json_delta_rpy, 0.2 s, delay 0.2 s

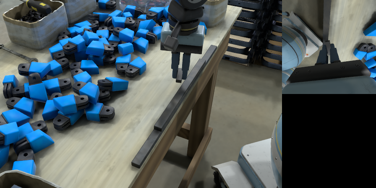R 161 543 66, 0 0 -100, 49 87 0, 13. Camera -424 818 541, 73 -21 -65, -30 -95 -2

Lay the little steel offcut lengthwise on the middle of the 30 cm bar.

{"arm": {"position": {"x": -3.2, "y": -0.7, "z": -6.7}, "rotation": {"roll": 0.0, "pitch": 0.0, "yaw": -3.2}, "grip": 0.00}}
